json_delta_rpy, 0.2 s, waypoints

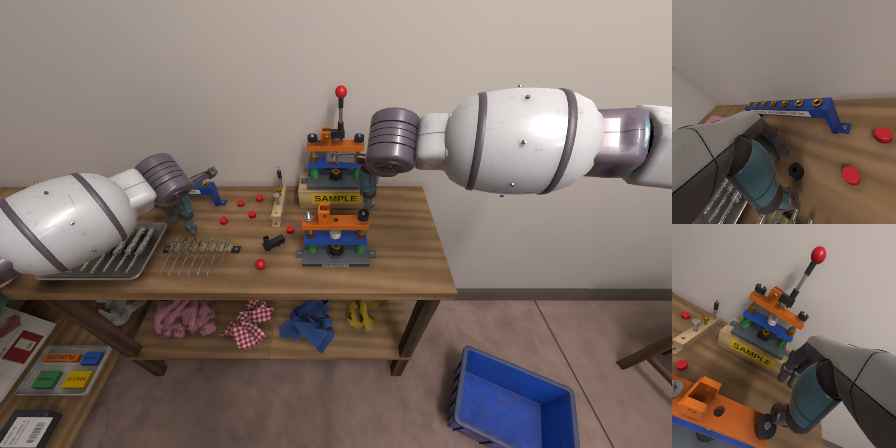R 745 -83 160, 0 0 -100, 100 -10 0, 37, tips 24 33 152, 34 90 154, 9 90 154. L 780 428 46, 2 2 -100, -65 -76 -2, 52, tips 21 -22 153, 34 -94 155, 9 -94 154. Base. Head 0 46. Camera 215 0 619, 69 0 -72, 0 -100 0

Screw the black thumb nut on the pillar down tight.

{"right": {"position": {"x": -23.0, "y": -1.2, "z": -1.9}, "rotation": {"roll": 0.0, "pitch": 0.0, "yaw": 0.3}, "grip": 0.37, "thumb": {"thumb_x": -4.2, "thumb_y": -7.6, "thumb_z": 0.6}, "index": {"index_x": 0.0, "index_y": -0.5, "index_z": -0.1}, "middle": {"middle_x": 0.0, "middle_y": -0.1, "middle_z": 0.0}}, "left": {"position": {"x": -0.4, "y": -0.1, "z": 0.4}, "thumb": {"thumb_x": 0.1, "thumb_y": 0.3, "thumb_z": 0.0}, "index": {"index_x": 0.0, "index_y": 0.1, "index_z": 0.0}, "middle": {"middle_x": 0.0, "middle_y": -0.1, "middle_z": 0.0}}, "base": {"forward": -0.1, "left": 0.0, "turn_left": 0.0}}
